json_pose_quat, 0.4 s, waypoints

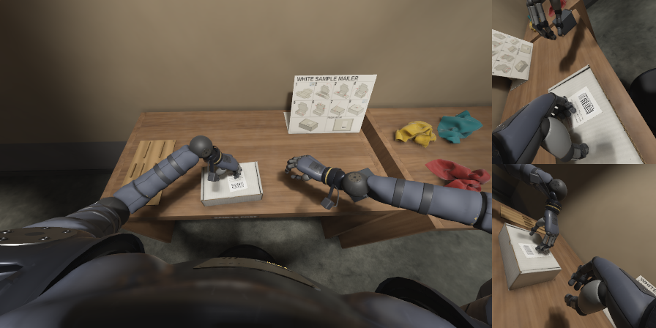R 458 -123 156, 24 34 -91, 53 74 42, 14, tips 15 32 125, 21 62 125, 4 61 125, -12 62 121, -28 64 110. L 436 137 97, -9 20 -98, -41 88 22, 62, tips 15 -8 124, 20 -85 125, 4 -85 125, -13 -86 122, -28 -88 109. Base. Head 8 57. Camera 118 9 720, 54 8 -84, 14 -99 0
{"right": {"position": [0.458, -0.123, 0.156], "rotation": [0.062, 0.298, 0.930, 0.205], "gripper": 0.014, "thumb": [0.015, 0.032, 0.125], "index": [0.021, 0.062, 0.125], "middle": [0.004, 0.061, 0.125], "ring": [-0.012, 0.062, 0.121], "little": [-0.028, 0.064, 0.110]}, "left": {"position": [0.436, 0.137, 0.097], "rotation": [0.020, 0.215, -0.970, -0.109], "gripper": 0.062, "thumb": [0.015, -0.008, 0.124], "index": [0.020, -0.085, 0.125], "middle": [0.004, -0.085, 0.125], "ring": [-0.013, -0.086, 0.122], "little": [-0.028, -0.088, 0.109]}, "base": [0.000, 0.000, 0.000], "head": [0.141, 1.001]}

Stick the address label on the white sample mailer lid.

{"right": {"position": [0.459, -0.122, 0.155], "gripper": 0.015}, "left": {"position": [0.413, 0.134, 0.103], "rotation": [0.025, 0.213, -0.969, -0.119], "gripper": 0.063, "index": [0.022, -0.086, 0.126], "middle": [0.004, -0.086, 0.125]}}
